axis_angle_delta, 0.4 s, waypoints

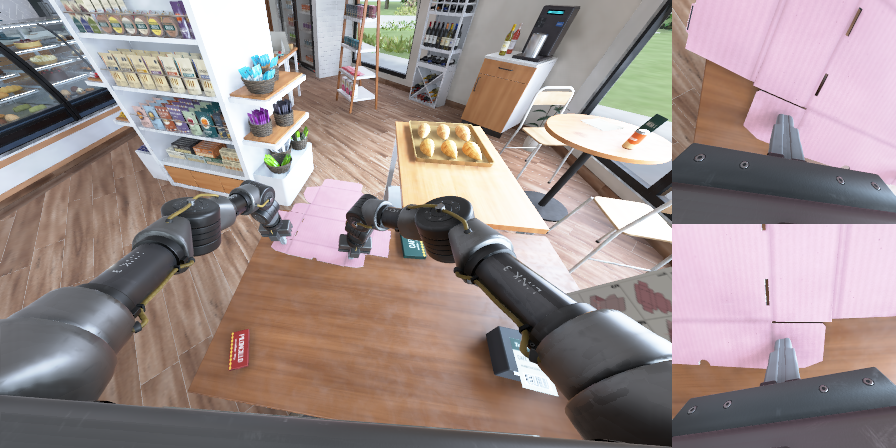R 627 -24 22, 17 9 -98, 2 -100 -9, 0. L 683 250 22, 17 -8 -98, 1 -100 9, 0. Base. Camera 130 5 734, 68 4 -73, 6 -100 0

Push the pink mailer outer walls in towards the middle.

right position: 0.0 -0.1 -0.6; rotation: 0.03 -0.95 -0.30 0.2
left position: 0.0 0.0 -0.7; rotation: 0.64 -0.77 0.08 0.2
base: 0.0 0.0 0.0
